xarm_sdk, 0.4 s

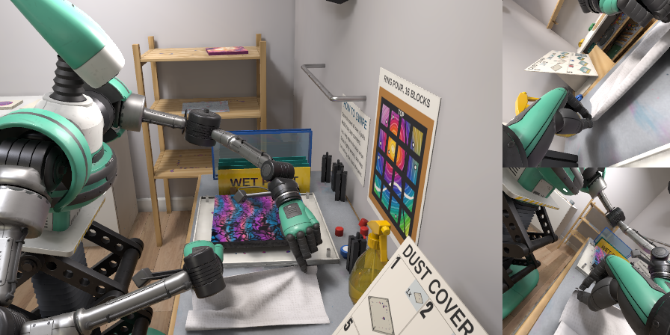R 355 -222 63, -5 38 -92, -10 92 38, 0, tips 14 30 125, 18 44 123, 6 45 63, -10 43 56, -22 42 51. L 583 -195 66, 27 -25 -93, -2 96 -27, 0, tips 12 -40 126, 16 -52 126, 6 -45 62, -10 -43 56, -22 -42 51. Base. Camera 443 -943 613, 4 92 -39, 100 -5 -2
right.set_servo_cartesian([354.8, -222.3, 62.5, 157.6, -0.2, -173.7])
right.set_gripper_position(0)
right.move_thumb(14.5, 29.8, 124.7)
right.move_index(17.9, 43.6, 123.0)
right.move_middle(6.0, 45.3, 62.7)
right.move_ring(-10.2, 43.0, 55.8)
right.move_little(-21.9, 41.8, 51.1)
left.set_servo_cartesian([583.1, -194.6, 65.6, -163.7, 14.6, -174.4])
left.set_gripper_position(0)
left.move_thumb(12.4, -39.9, 125.8)
left.move_index(16.4, -52.3, 125.8)
left.move_middle(6.2, -45.4, 62.5)
left.move_ring(-9.8, -42.8, 55.7)
left.move_little(-21.9, -41.8, 51.1)
base.move(0.0, 0.0, 0.0)

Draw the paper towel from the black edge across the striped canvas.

right.set_servo_cartesian([355.1, -189.3, 39.3, 157.6, -0.1, -173.8])
right.move_thumb(16.7, 51.7, 117.6)
right.move_index(20.7, 28.4, 114.5)
right.move_middle(6.0, 44.5, 63.3)
right.move_ring(-10.7, 42.3, 56.3)
right.move_little(-21.5, 41.5, 51.6)
left.set_servo_cartesian([583.4, -161.0, 41.9, -169.8, 15.0, -175.9])
left.move_thumb(15.6, -54.3, 121.6)
left.move_index(18.4, -38.4, 120.9)
left.move_middle(6.2, -44.6, 63.1)
left.move_ring(-9.9, -43.0, 55.4)
left.move_little(-21.3, -41.0, 51.4)
